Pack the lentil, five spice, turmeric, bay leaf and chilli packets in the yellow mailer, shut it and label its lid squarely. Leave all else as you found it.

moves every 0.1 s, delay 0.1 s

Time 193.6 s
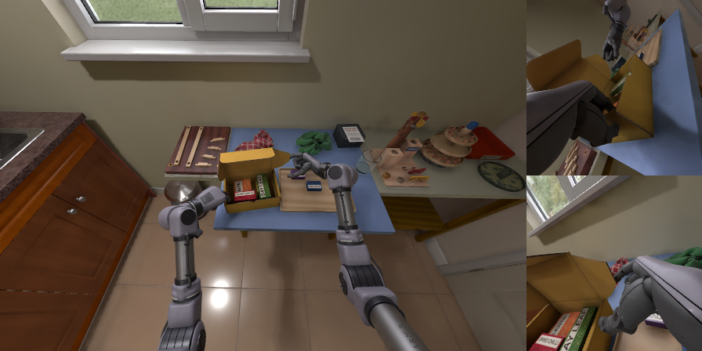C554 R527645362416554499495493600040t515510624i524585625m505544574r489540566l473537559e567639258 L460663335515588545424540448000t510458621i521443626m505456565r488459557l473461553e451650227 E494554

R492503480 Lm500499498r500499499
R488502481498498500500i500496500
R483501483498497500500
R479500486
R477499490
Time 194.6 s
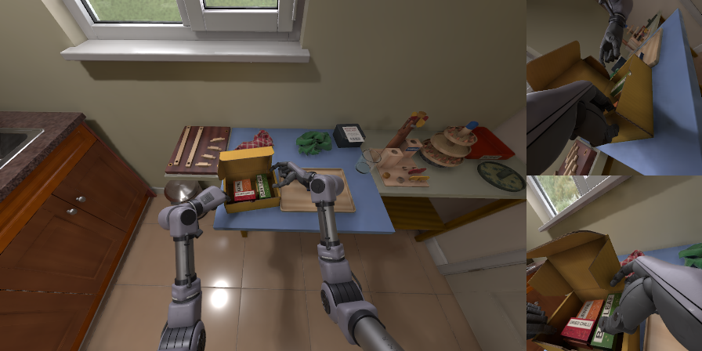C554 R509645353416554497493494600037t515510624i524580625m505544574r489540566l473537559e550643251 L460663335515588545424540448000t510458621i521443626m505455563r488458556l472461551e451650227 E494554

R484499506501502501500
R489500504501502500500i500502500
R495500501
R499501500500500500500
Ri500503499
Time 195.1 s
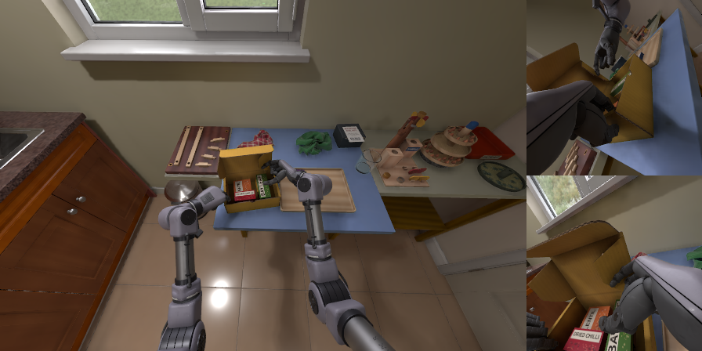C554 R502644355416554501496492600037t515510624i524581626m505544574r489540566l473537559e545642251 L460663335515588545424540448000t510458621i521443626m505455563r488458556l472461551e451650227 E494554

hold
Ri500503500
Ri500503500
R502501498
R503501498
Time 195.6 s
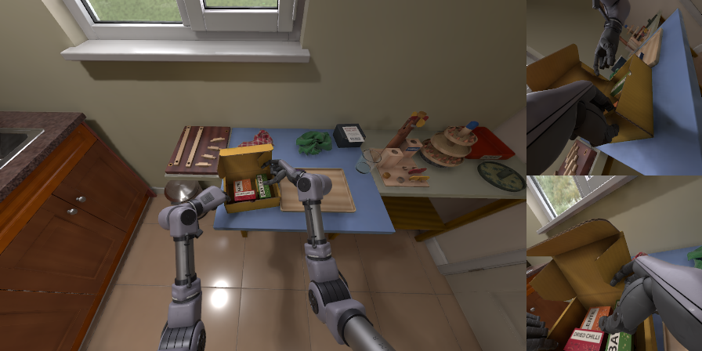C554 R502645355416554500495492600038t515510624i524582626m505544574r489540566l473537559e545642251 L460663335515588545424540448000t510458621i521443626m505455563r488458556l472461551e451650227 E494554

hold
hold
hold
R508500497 L502513498t503496499i499511496r500499500
R517500494499499500500 L502511499t500499500i500501500r500499500
R527500491498498499500 L503508499t500501500i500499500r500501500
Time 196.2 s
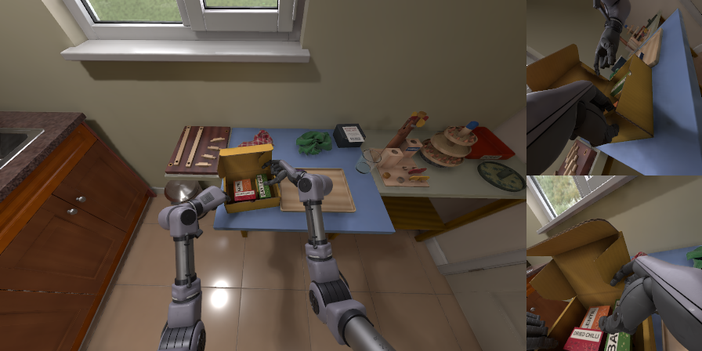C554 R504645354416554500495492600038t515510624i524583625m505544574r489540566l473537559e548643251 L460663335515588544424539448000t510458621i521442626m505455563r488458556l472461551e451650227 E494554

R534500491498497499500 L503502500r500501500
R537499495499497500500i500501501 L502493500t501502500
R537500500500498502500i500499500 L501486499i500500499
R531496508504499506500 L501477497t501504500i500496499
R524492516509499510500 L500469495500499498500t504512502i501491500m500501505r500501504l500501504
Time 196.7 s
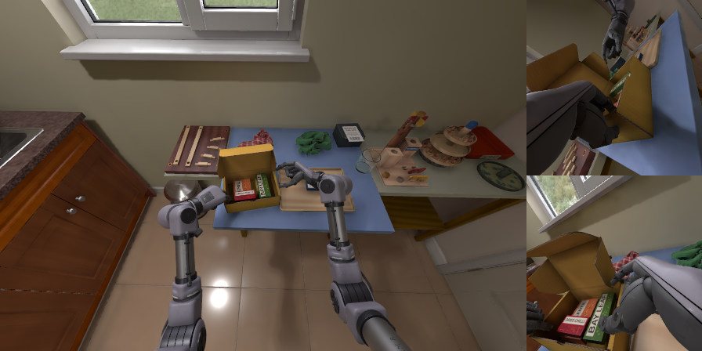C554 R523644353414551497491492599039t515510624i524583626m505544574r489540566l473537559e566643251 L460659334515589543424539448000t510462621i522440626m505455563r488458556l472461551e451649229 E494554

R511485526512499512500 L499469494498497492500t505518502i501488500m500502507r500501505l500502505
R499481533514500513500 L496474494495494486500t504518502i501488500m500502507r500502506l500502505
R492477536515500514500 L491479496493492480500t502515501i501489500m500500506r500501506l500501504
R492477535515501514500 L487484498492491476500t501513501i501490500m500499504l500500503
R494480529513501512500 L482489501491491473500t500510501i501491500m500499503
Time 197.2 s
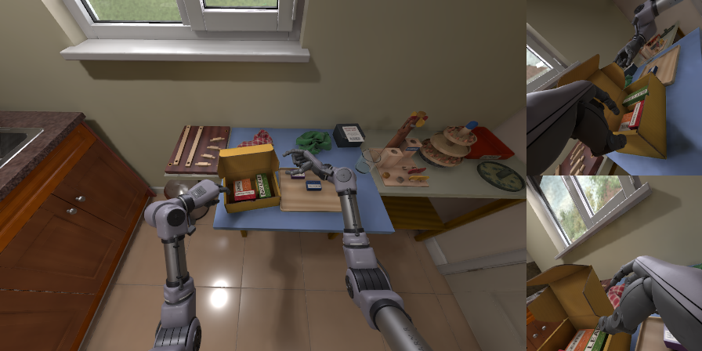C554 R524634368405532505494469595038t515510624i524583625m505544574r489540566l473537559e570635263 L459646332531587539439550438027t515483624i523425626m505457572r489460564l473463558e442649227 E494554

R494487520509501509500 L479493504491492473500t500505500r500500501
R496493510505501504500 L478494509492492474500t500501500l500500501
L478494514492492473500r500500501
L482491520492492473500
L485489525493492473500
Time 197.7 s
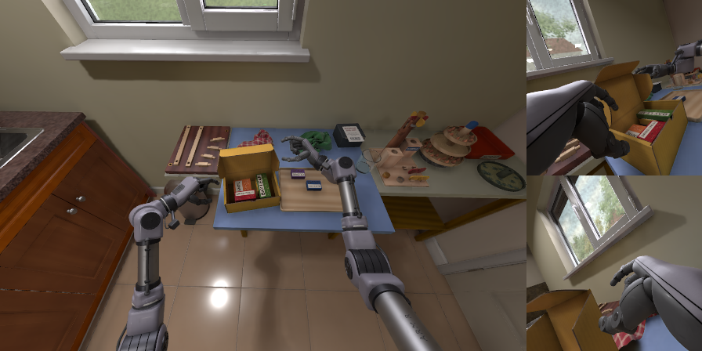C554 R522629375403522509499458591038t515510624i524583625m505544574r489540566l473537559e569630268 L449642336564569534477559423038t515490624i524417626m505457574r489460566l473463560e424646226 E494554

L491488530493493474500
L494486535493493473500
L497484541493493473500
L498484541493493474500
L498486535494495479500
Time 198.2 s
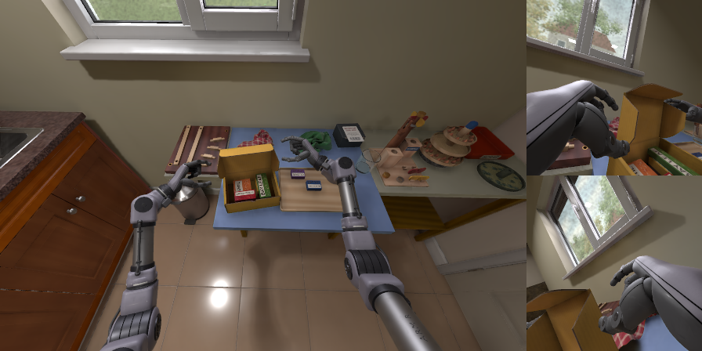C554 R522629375403522509499458591038t515510624i524583625m505544574r489540566l473537559e569630268 L446633354586536536514551415038t515490624i524417626m505457574r489460566l473463560e424640239 E494554

L498490526496496485500
L499495514498498492500
L500499505499499497500
hold
hold
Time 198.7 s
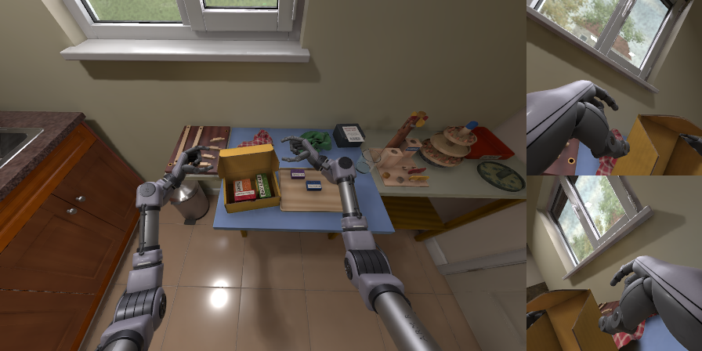C554 R522629375403522509499458591038t515510624i524583625m505544574r489540566l473537559e569630268 L446629363590521538527542413038t515490624i524417626m505457574r489460566l473463560e425636244 E494554

hold
hold
R499500500
R498500501
hold
hold
